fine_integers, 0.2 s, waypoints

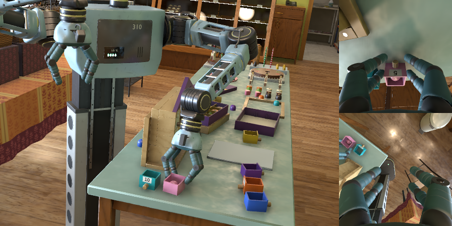R 424 -281 315, -1 0 -100, -10 -100 0, 54, tips 19 -35 131, 19 35 131, -19 35 131, -19 -35 131. L 493 19 26, 17 -23 -96, 83 56 1, 30, tips 19 24 131, 19 -23 131, -19 -29 131, -19 29 131. Base. Camera 1406 -607 582, -80 50 -32, 50 86 9
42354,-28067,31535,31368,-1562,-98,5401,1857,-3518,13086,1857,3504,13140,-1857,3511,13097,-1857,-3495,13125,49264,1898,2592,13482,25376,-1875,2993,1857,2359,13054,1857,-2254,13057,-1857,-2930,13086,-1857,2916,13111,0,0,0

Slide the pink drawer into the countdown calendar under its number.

42357,-28119,31520,31349,-1555,-321,5299,1857,-3501,13102,1857,3539,13143,-1857,3571,13054,-1857,-3531,13127,49247,1891,3626,13286,25033,-2214,1154,1857,2320,13111,1857,-2270,13053,-1857,-2231,13064,-1857,2265,13093,23,-37,-7
